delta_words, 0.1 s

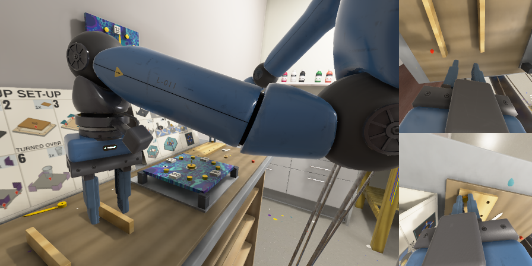R 85 249 1012, 0 100 0, 99 0 -14, 13. L -138 188 271, 0 100 0, 76 0 65, 34. Base. Camera 1136, 1 21 98, 100 -5 0

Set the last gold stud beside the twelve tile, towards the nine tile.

R up 6 close 13 L right 0 B500500500
